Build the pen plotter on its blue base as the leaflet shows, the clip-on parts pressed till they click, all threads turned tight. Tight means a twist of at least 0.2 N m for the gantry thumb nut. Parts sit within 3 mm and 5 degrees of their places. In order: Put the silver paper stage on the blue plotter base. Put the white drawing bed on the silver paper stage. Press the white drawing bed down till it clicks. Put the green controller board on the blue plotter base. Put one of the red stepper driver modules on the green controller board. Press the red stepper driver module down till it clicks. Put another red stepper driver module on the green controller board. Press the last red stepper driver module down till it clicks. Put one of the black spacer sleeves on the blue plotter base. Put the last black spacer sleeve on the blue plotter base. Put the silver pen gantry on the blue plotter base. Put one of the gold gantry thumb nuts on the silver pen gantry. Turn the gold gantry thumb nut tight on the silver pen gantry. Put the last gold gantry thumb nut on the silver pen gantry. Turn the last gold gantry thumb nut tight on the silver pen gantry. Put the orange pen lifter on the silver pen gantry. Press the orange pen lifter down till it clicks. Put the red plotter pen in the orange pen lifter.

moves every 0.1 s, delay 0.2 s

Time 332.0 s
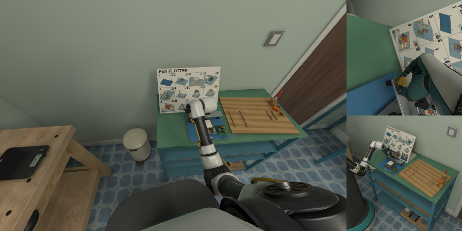C550 R527646374517597520432497574013t513528624i515566625m507545563r490543556l478542551e542629276 E485548

Rt501499501m499500506l500499503
R501498500500495500500t501499501m500500502r500500504l501498503
R502498501500488500500t501499501m500500502r500500502l501499503
R502498501500483500500m500500502r500500502
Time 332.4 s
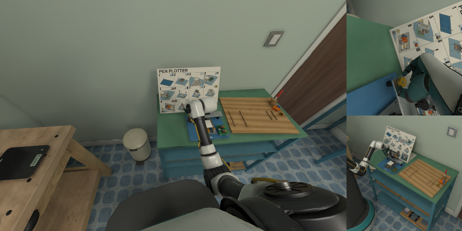C550 R527646374517597519432497574016t515525624i515569625m507543571r490541562l478540556e542629276 E485548

R501498500500482500500
R500498499501482500500m500501502r500500501l500500501
R500498499501483500500
R500498499500489500500
